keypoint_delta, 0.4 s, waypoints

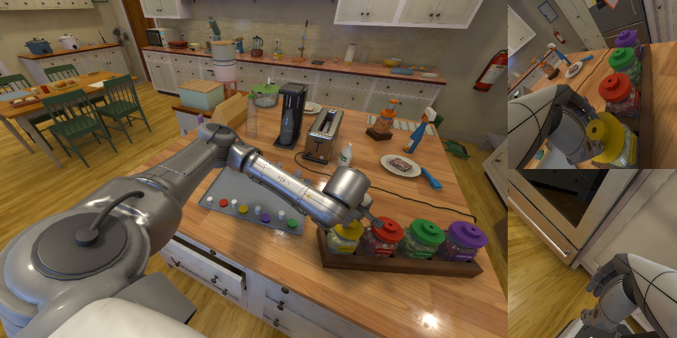R 219 1130 -328, 0 100 0, -23 0 -97, 30, tips 15 28 134, 25 74 135, 6 74 135, -11 74 131. L 297 514 360, -1 100 0, -79 0 -61, 30, tips 15 -27 134, 26 -75 135, 7 -73 135, -11 -47 60. Base. Head 35 40. Camera 1602, 0 65 76, 100 0 0

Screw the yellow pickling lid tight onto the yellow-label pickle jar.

R500500499499500496501500505t499500500i500500500m500500500 L499502500504500536495500460t503460484i498521493m499520492r500500500 B500499500
